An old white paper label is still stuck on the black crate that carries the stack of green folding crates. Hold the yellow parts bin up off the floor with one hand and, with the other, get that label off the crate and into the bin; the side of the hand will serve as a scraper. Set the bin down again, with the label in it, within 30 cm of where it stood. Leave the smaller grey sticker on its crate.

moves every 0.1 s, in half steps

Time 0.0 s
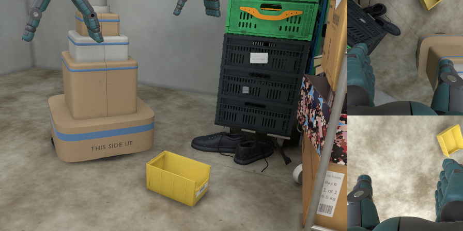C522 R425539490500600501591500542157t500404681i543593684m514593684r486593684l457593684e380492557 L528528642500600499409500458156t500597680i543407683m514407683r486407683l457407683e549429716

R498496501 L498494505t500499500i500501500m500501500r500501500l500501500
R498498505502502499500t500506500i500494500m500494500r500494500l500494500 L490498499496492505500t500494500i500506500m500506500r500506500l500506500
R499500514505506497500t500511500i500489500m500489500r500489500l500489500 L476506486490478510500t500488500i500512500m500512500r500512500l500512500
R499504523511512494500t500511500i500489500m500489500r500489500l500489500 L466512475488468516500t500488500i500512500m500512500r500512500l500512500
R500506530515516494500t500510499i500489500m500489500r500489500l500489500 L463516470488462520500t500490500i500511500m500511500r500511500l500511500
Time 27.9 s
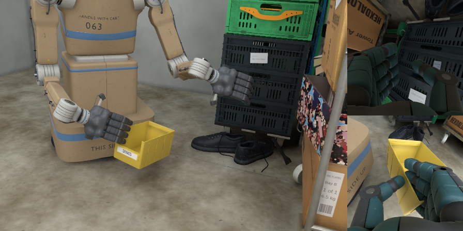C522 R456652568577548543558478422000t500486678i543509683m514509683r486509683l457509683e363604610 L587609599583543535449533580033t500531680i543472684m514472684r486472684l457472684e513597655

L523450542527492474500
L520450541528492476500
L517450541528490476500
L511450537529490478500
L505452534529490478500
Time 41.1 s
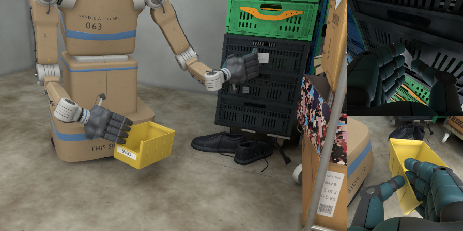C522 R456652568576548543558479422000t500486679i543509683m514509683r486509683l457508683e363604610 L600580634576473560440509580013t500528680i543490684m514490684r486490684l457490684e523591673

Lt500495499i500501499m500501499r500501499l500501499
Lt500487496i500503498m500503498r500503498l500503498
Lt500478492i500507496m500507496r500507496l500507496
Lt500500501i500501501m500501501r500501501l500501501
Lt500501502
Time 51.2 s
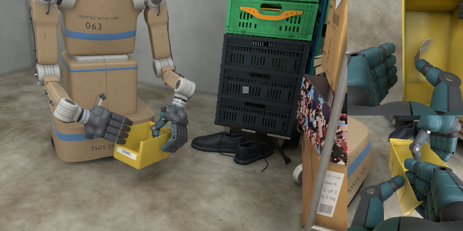C522 R456652568576548543558479422000t500486679i543509683m514509683r486508683l457508683e363604610 L500664567470589465418495557044t500538681i543468683m514468683r486468683l457468683e493602669

hold
Lt500499500i500504500m500504500r500504500l500504500
hold
Li500504500m500504500r500504500l500504500
Li500504500m500504500r500504500l500504500
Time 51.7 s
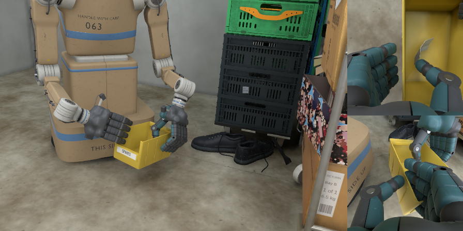C522 R455652568576548543558479422000t500486679i543509683m514509683r486508683l457508683e363604610 L500664567470589465418495557041t500538681i543471683m514471683r486471683l457471683e493602669

Li500504500m500504500r500504500l500504500
Li500504500m500504500r500504500l500504500
Li500504501m500504501r500504501l500504501
Li500504501m500504501r500504501l500504501
Li500504500m500504500r500504500l500504500
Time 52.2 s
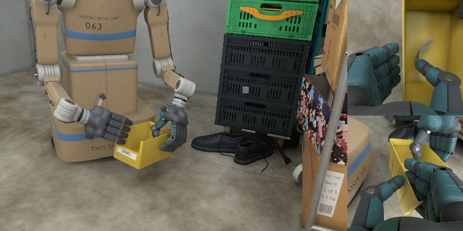C522 R455652568576548543558479422000t500486679i543509683m514509683r486508683l457508683e363604610 L500664567470589465418495557035t500538681i543477684m514477684r486477684l457477684e493602669

Li500506500m500506500r500506500l500506500
Li500506500m500506500r500506500l500506500
Li500505500m500505500r500505500l500505500
Li500505500m500505500r500505500l500505500
Li500506500m500506500r500506500l500506500
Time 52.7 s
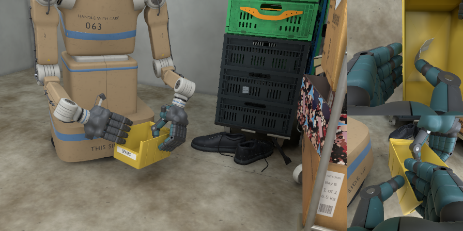C522 R455652568576548543558479422000t500486679i543509683m514509683r486508683l457508683e363604610 L500664567470589465418495557027t500538681i543484684m514484684r486484684l457484684e493602669

hold
Li500506500m500506500r500506500l500506500
Lt500497499i500501499m500501499r500501499l500501499
Lt500490497i500503498m500503498r500503498l500503498
Lt500482495i500505497m500505497r500505497l500506497
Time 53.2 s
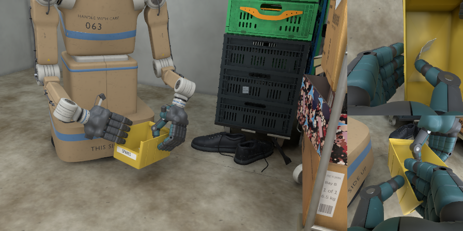C522 R455652568576548543558479422000t500486679i543508683m514508683r486508683l457508683e363604610 L500664567471589465418495557021t500536680i543489683m514489683r486489683l457489683e493602669

Lt500478493i500508496m500508496r500509496l500508496
Li500508496m500508496l500508496
R502496499 Lt500487497i500510497m500510497r500510497l500510497
Li500509497m500509497r500509497l500509497
Li500509498m500509498r500509498l500509498
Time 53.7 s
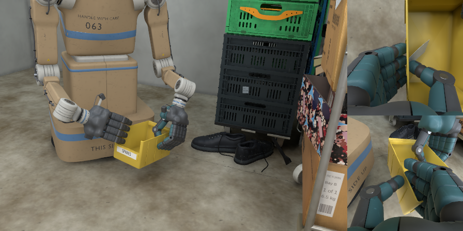C522 R455652568576548544559479422000t500485679i543508682m514508683r486508682l457508682e363604610 L500664567471589465417495556000t500519676i543495682m514495682r486495682l457495681e493602669

Lt500492498i500510497m500510497r500510497l500510497
hold
Lt500490497i500510496m500510496r500511496l500511496
Li500510496m500510496
hold
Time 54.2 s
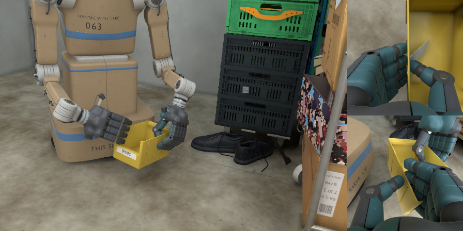C522 R455652568576548544559479422000t500485679i543508682m514508682r486508682l457508682e363604610 L500664567471589465417495556000t500520677i543497682m514497682r486497682l457497682e493602669

Lt500495499i500505498m500505498r500505498l500505498
Lt500499500i500499500m500499500r500499500l500499500
Lt500501500
Li500498499m500498499r500498499l500498499
Lt500503500i500499499m500499499r500499499l500499499
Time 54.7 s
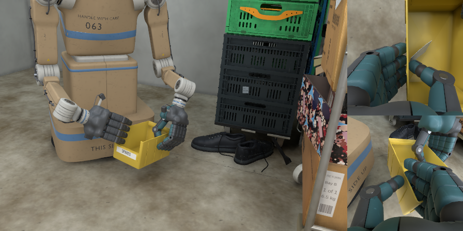C522 R455652568576548544559479422000t500485678i543508682m514508682r486508682l457508682e363604609 L500664567471589465417495556001t500521677i543494683m514494683r486494683l457494683e493602669

Lt500503500i500498499m500498499r500498499l500498499
Lt500513501i500492499m500492499r500492499l500488500
Lt500523502i500475500m500475500r500475500l500479500
Lt500527502i500474499m500474499r500478500
Lt500526501i500482500m500482500r500483500l500484500
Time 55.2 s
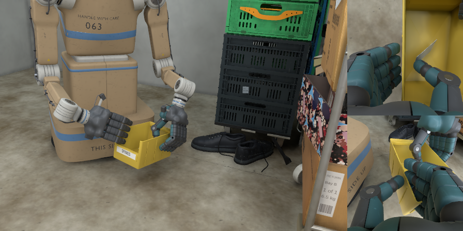C522 R456652568576548543558479422000t500485678i543508682m514508682r486508682l457508682e363604610 L500664567471589465418495557037t500537679i543474683m514474683r486474683l457474683e493602669

Lt500520500i500493500m500493500r500494500l500494500
Lt500514501i500499501m500499501r500499501l500499501
Lt500508501
Lt500503501
Lt500498501
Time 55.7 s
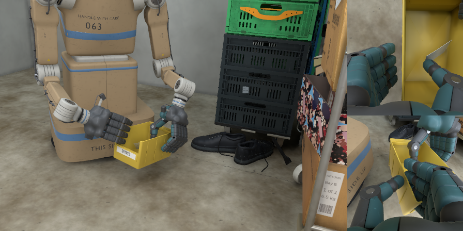C522 R455652568576548543558479422000t500485678i543508682m514508682r486508682l457508682e363604610 L500664567470589465418495557063t500557680i543468684m514468684r486468684l457468684e493602669

Lt500495501
Lt500493501
Lt500492500
Lt500492500
Lt500492500
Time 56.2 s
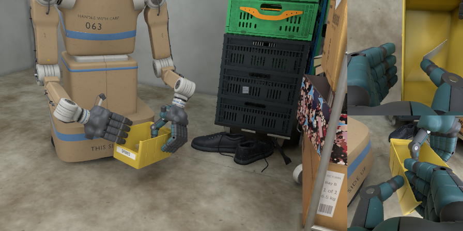C522 R455652568576548543558479422000t500485678i543508682m514508682r486508682l457508682e363604610 L500664567470589465418495557055t500549681i543468684m514468684r486468684l457468684e493602669

Lt500493499
Lt500494499
Lt500495499
hold
hold
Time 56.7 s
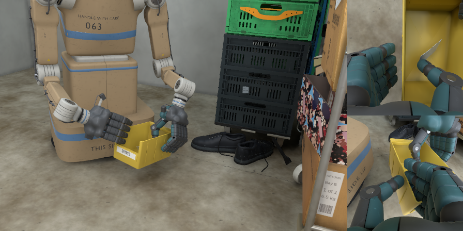C522 R455652568576548543558479422000t500485678i543508682m514508682r486508682l457508682e363604610 L500664567470589465418495557048t500542680i543468684m514468684r486468684l457468684e493602669

Lt500499500
hold
Lt500501500
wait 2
Rm500486492r500488493l500489494 Lt500502500
hold
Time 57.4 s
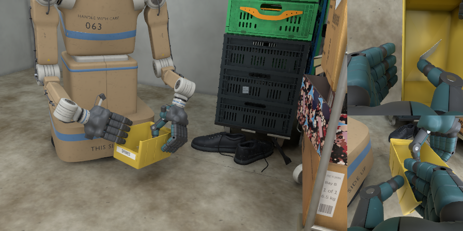C522 R455652568576548543558479422000t500485678i543508682m514508682r486508682l457508682e363604610 L500664567470589465418495557048t500542680i543468684m514468684r486468684l457468684e493602669

hold
Lt500502501
hold
Lt500502501
hold
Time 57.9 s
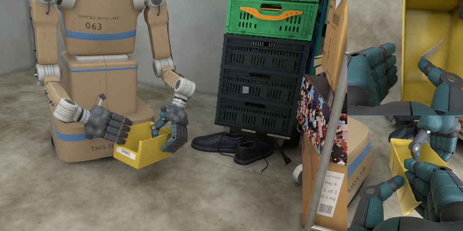C522 R455652568576548543558479422000t500485678i543508682m514508682r486508682l457508682e363604610 L500664567470589465418495557051t500545681i543468684m514468684r486468684l457468684e493602669

Lt500501500
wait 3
Lt500500499
Lt500499499
hold
hold
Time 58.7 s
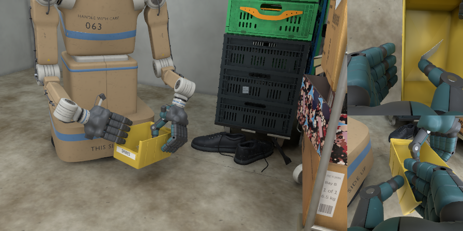C522 R455652568576548543558479422000t500485678i543508682m514508682r486508682l457508682e363604610 L500664567470589465418495557050t500545680i543468684m514468684r486468684l457468684e493602669

hold
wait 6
L500498500
L500502500t500500501
L498504501
L497504499
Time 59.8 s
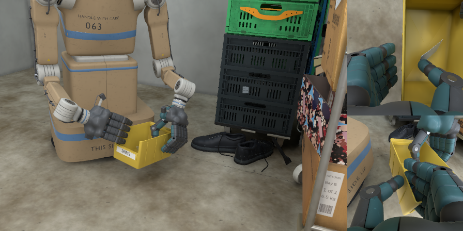C522 R455652568576548543558479422000t500485678i543508682m514508682r486508682l457508682e363604610 L500665567470589465418495557050t500544680i543468684m514468684r486468684l457468684e492602669

L497504499
L500504500
L500504500
L498504501
L498502501
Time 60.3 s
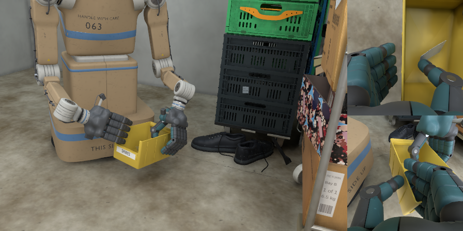C522 R455652568576548543558479422000t500485678i543508682m514508682r486508682l457508682e363604610 L499667567470589465418495557050t500544681i543468684m514468684r486468684l457468684e492603669

hold
L500498500
Lt500500499
hold
hold
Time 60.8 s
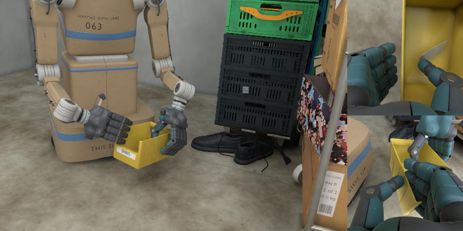C522 R455652568576548543558479422000t500485678i543508682m514508682r486508682l457508682e363604610 L499667567470589465418495557050t500544680i543468684m514468684r486468684l457468684e492603669

hold
hold
hold
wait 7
Lt500500501
hold
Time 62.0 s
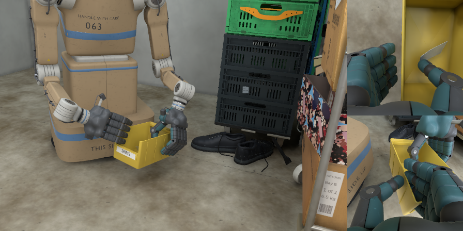C522 R455652568576548543558479422000t500485678i543508682m514508682r486508682l457508682e363604610 L499667567470589465418495557050t500544680i543468684m514468684r486468684l457468684e492603669

hold
hold
hold
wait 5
Lt500499499
hold
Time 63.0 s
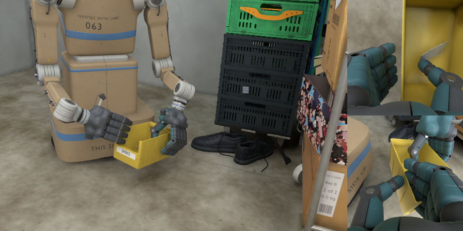C522 R455652568576548543558479422000t500485678i543508682m514508682r486508682l457508682e363604610 L499667567470589465418495557050t500544681i543468684m514468684r486468684l457468684e492603669

hold
hold
Lt500512500
Lt500525500
Lt500525500
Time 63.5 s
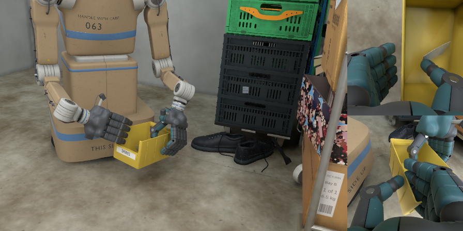C522 R455652568576548543558479422000t500485678i543508682m514508682r486508682l457508682e363604610 L499667567470589465418495557061t500555681i543468684m514468684r486468684l457468684e492603669

Lt500525499
Lt500525497
Lt500525495
Lt500523494
Lt500517496
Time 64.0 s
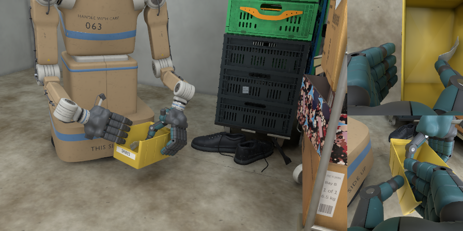C522 R455652568576548543558479422000t500485678i543508682m514508682r486508682l457508682e363604610 L499667567470589465418495557092t500587677i543468684m514468684r486468684l457468684e492603669

Lt500508500
Lt500496505
Lt500494506
hold
Lt500490506
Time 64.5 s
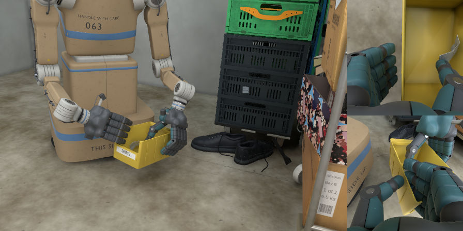C522 R455652568576548543558479422000t500485678i543508682m514508682r486508682l457508682e363604610 L499667567470589465418495557093t500587681i543468684m514468684r486468684l457468684e492603669

Lt500487505
Lt500487503
Lt500497499
Lt500507495
Lt500506495
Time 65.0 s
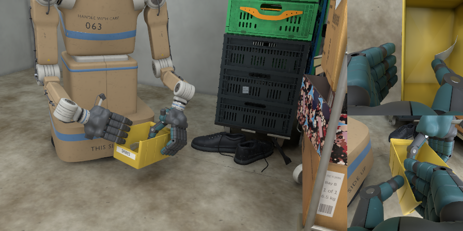C522 R455652568576548543558479422000t500485678i543508682m514508682r486508682l457508682e363604610 L499667567470589465418495557085t500580682i543468684m514468684r486468684l457468684e492603669

Lt500506495
Lt500508494
Lt500510494
Lt500511496
Lt500508500
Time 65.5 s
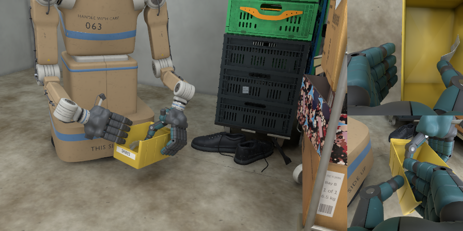C522 R455652568576548543558479422000t500485678i543508682m514508682r486508682l457508682e363604610 L499667567470589465418495557096t500590676i543468684m514468684r486468684l457468684e492603669

Lt500496505
hold
Lt500493506
Lt500490506
Lt500488505
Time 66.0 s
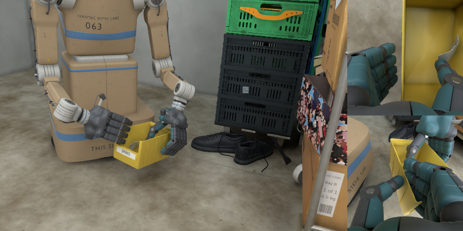C522 R455652568576548543558479422000t500485678i543508682m514508682r486508682l457508682e363604610 L499667567470589465418495557090t500584682i543468684m514468684r486468684l457468684e492603669

Lt500487503
Lt500497499
Lt500507495
Lt500507495
Lt500506495
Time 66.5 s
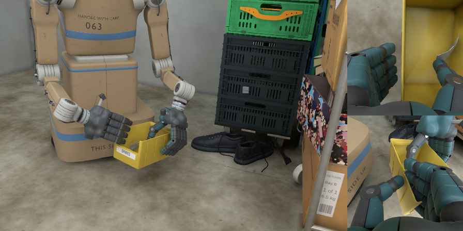C522 R455652568576548543558479422000t500485678i543508682m514508682r486508682l457508682e363604610 L499667567470589465418495557087t500582681i543468684m514468684r486468684l457468684e492603669

Lt500507494
Lt500509495
Lt500510496
Lt500508499
L500492500t500498504
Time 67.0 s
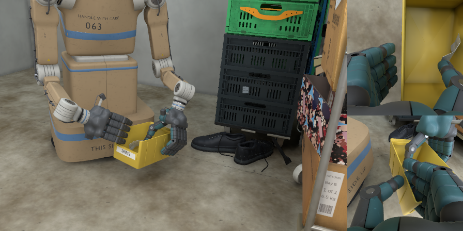C522 R455652568576548543558479422000t500485678i543508682m514508682r486508682l457508682e363604610 L499667567470589465418495557097t500591676i543468684m514468684r486468684l457468684e492603669

L501484502t500494506
L502476504t500494506
L504470503t500491506
L504468503t500488505
L501472502t500487503
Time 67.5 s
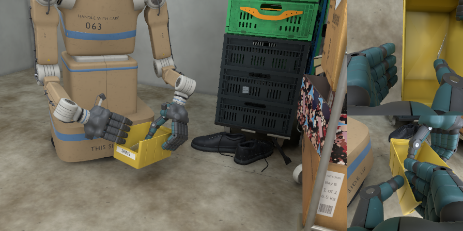C522 R455652568576548543558479422000t500485678i543508682m514508682r486508682l457508682e363604610 L500661568471589465418495557087t500581684i543468684m514468684r486468684l457468684e493602670

L501480502t500497499
Lt500507495
L500494500t500506495
Lt500506495
Lt500506494
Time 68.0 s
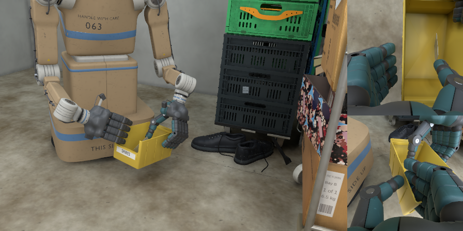C522 R455652568576548543558479422000t500485678i543508682m514508682r486508682l457508682e363604610 L500659568470589465418495557089t500583680i543468684m514468684r486468684l457468684e494602670

Lt500509495
Lt500509496
L503498501t500506500
Lt500497504
Lt500494506
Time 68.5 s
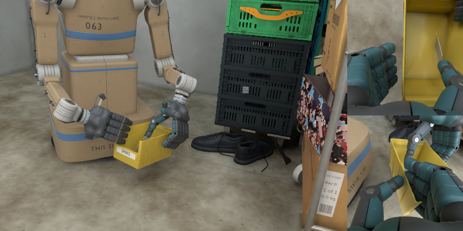C522 R455652568576548543558479422000t500485678i543508682m514508682r486508682l457508682e363604610 L501659568470589465418495557096t500590678i543468684m514468684r486468684l457468684e495602670

hold
Lt500492505
Lt500489505
Lt500489503
Lt500492500
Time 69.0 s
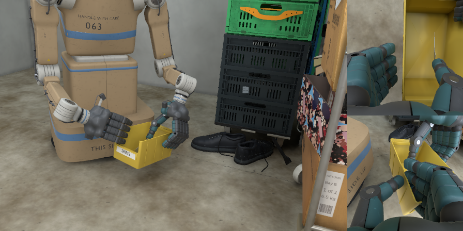C522 R455652568576548543558479422000t500485678i543508682m514508682r486508682l457508682e363604610 L501659568470589465418495557084t500578684i543468684m514468684r486468684l457468684e495602670

Lt500504496
Lt500506495
Lt500507495
Lt500509494
Lt500512494
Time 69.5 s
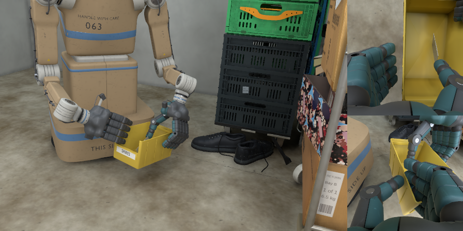C522 R455652568576548543558479422000t500485678i543508682m514508682r486508682l457508682e363604610 L501659568470589465418495557090t500584678i543468684m514468684r486468684l457468684e495602670

Lt500513496
Lt500508500
Lt500496505
Lt500494506
Lt500492506
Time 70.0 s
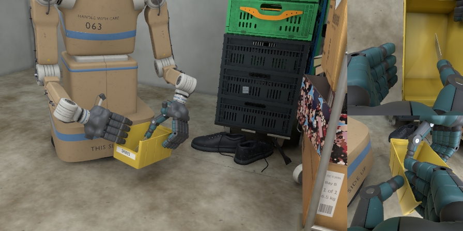C522 R455652568576548543558479422000t500485678i543508682m514508682r486508682l457508682e363604610 L501659568470589465418495557095t500589680i543468684m514468684r486468684l457468684e495602670

Lt500487506
Lt500484505
Lt500488502
Lt500500498
Lt500507495
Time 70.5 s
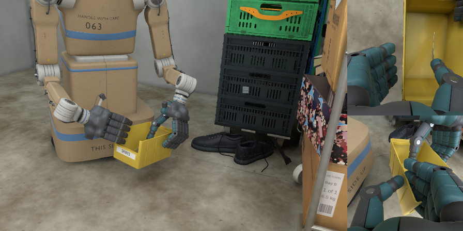C522 R455652568576548543558479422000t500485678i543508682m514508682r486508682l457508682e363604610 L501659568470589465418495557083t500577683i543468684m514468684r486468684l457468684e495602670

Lt500506495
Lt500506495
Lt500509494
Lt500511495
Lt500512497
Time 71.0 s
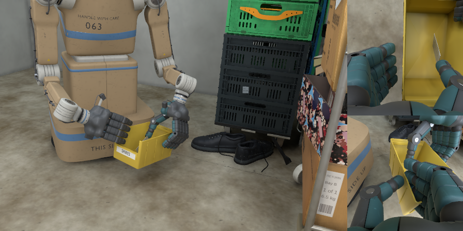C522 R455652568576548543558479422000t500485678i543508682m514508682r486508682l457508682e363604610 L501659568470589465418495557094t500588677i543468684m514468684r486468684l457468684e495602670

Lt500506501
Lt500495505
Lt500494506
Lt500490506
Lt500491504
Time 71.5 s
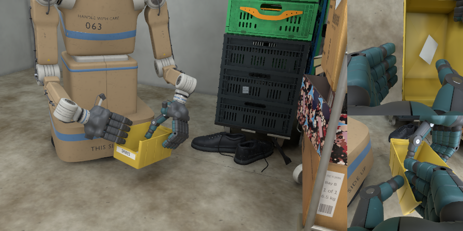C522 R455652568576548543558479422000t500485678i543508682m514508682r486508682l457508682e363604610 L501659568470589465418495557092t500586682i543468684m514468684r486468684l457468684e495602670

Lt500496504
Lt500506500
Lt500509498
Lt500512496
Lt500513495
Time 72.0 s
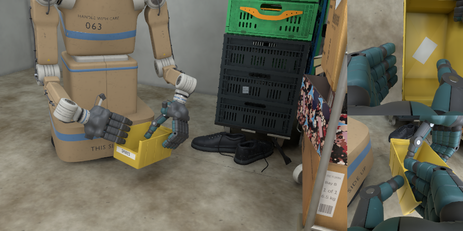C522 R455652568576548543558479422000t500485678i543508682m514508682r486508682l457508682e363604610 L501659568470589465418495557098t500592681i543468684m514468684r486468684l457468684e495602670

hold
Lt500510496
Lt500510495
Lt500510495
Lt500508495
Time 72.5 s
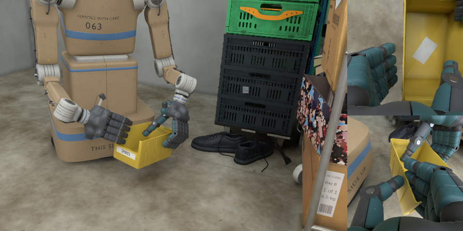C522 R455652568576548543558479422000t500485678i543508682m514508682r486508682l457508682e363604610 L501659568470589465418495557112t500606675i543468684m514468684r486468684l457468684e495602670

Lt500506496
hold
hold
R503518496502500495500 L501476502t500482507i500468500m500468500r500468500l500468500
R507544492504500491500 L505454504t500459508
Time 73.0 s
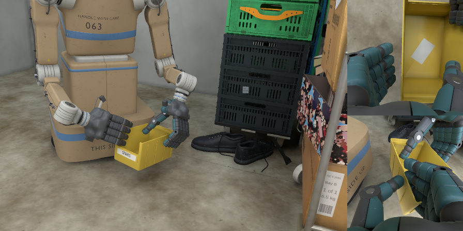C522 R456655568577547544558478421000t500485678i543508682m514508682r486508682l457508682e364604609 L501656568471589465418495557123t500604676i543455685m514455685r486455685l457455685e495602670

R510568485507500487500 L510434506i500472499m500472499r500472499l500472499
R515580481509500486500 L516424509
R515578481507500487500 L528432514t500485499
R515564481506502490500 L537444519
R510550485503502494500 L546452523
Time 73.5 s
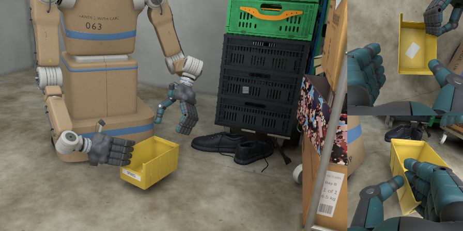C522 R460675563581535547555479419000t500485679i543508682m514508682r486508682l457508682e372602591 L508639572471589465418495557107t500569681i543436683m514436683r486436683l457436683e509597674

R505534493 L556456529
R501522497499500498500 L558460528
R499520498 L545468521
R498516501 L528482514
R498510501 L513492507
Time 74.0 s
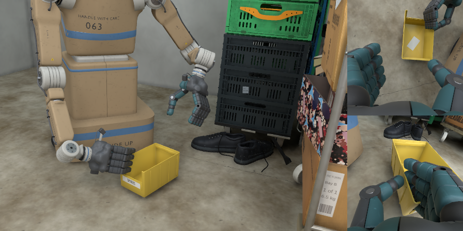C522 R461683563582534547555478419000t500485679i543507682m514508682r486507682l457507682e378599581 L520632578470589465418495557106t500568680i543436683m514436683r486436683l457436683e529584682

R498504501
Rm500486492r500486492l500494497
R496500502
hold
hold
R498496501500500500500
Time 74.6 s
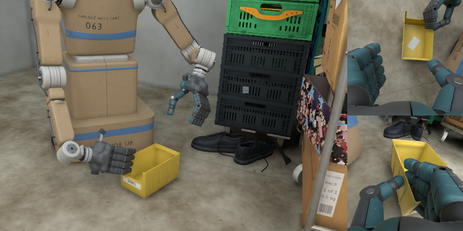C522 R461683562581534547555479420000t500485678i543508682m514508682r486508682l457508682e379599579 L520632578470589465418495557106t500568680i543436683m514436683r486436683l457436683e529584682

hold
hold
hold
R498496501500500500500
hold
hold
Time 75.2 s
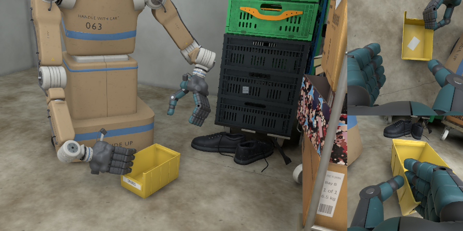C522 R462683562581535547556480419000t500485679i543508682m514509682r486508682l457508682e379599580 L520632577470589465418495557106t500568680i543436683m514436683r486436683l457436683e529584682

hold
Rt500509497i500495498m500489494r500489494l500495498
Rt500503499i500498499m500496498r500496498l500498499
Rt500499500i500501500m500501500r500501500l500501500
Rt500499500i500501500m500501500r500501500l500501500
Rt500498500i500502500m500502500r500502500l500502500
Rt500497500i500502500m500502500r500502500l500502500
Rt500493501i500507500m500507500r500507500l500507500
Rt500485501i500514500m500509499r500514500l500514500
